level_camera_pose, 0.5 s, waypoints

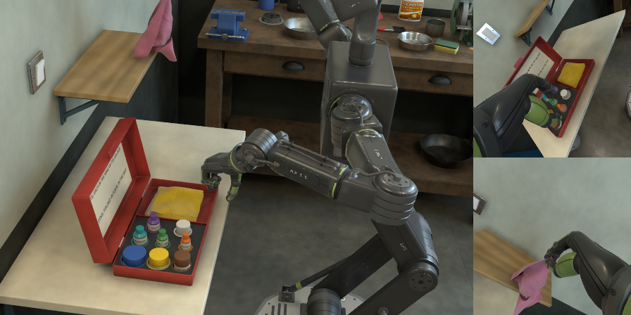R -163 592 1837, -51 86 6, -86 -51 9, 0, tips 17 42 123, 25 53 125, 7 52 124, -10 43 56, -22 42 51. L 7 911 1295, -7 100 6, 71 10 -70, 39, tips 15 -20 125, 23 -74 125, 6 -74 125, -10 -40 66, -22 -40 59. Base. Camera 1965, 3 53 85, 100 -5 0
R459648709449586506414449509000t500500500i500500500m500500500r500500500l500500500 L502728574493600506571510430039t500500500i500500500m500500500r500500500l500500500 B500500500

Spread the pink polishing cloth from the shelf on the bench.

R461643707450586506414449510000t501516493i497490496m499493496r500499500l501500501 L502728574493600506571509430040i500501500l500500499
